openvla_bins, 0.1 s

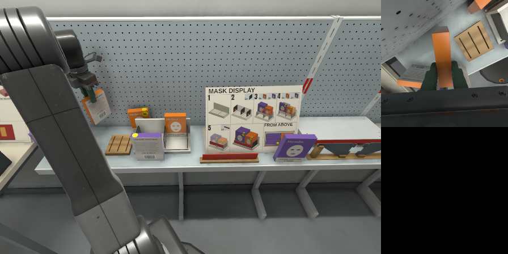R -415 -119 745, -7 68 73, 88 38 -28, 24. Base. Head -36 42. Camera 653, 0 -74 -67

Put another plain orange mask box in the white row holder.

143 132 121 130 114 113 0 128 128 128 128 128
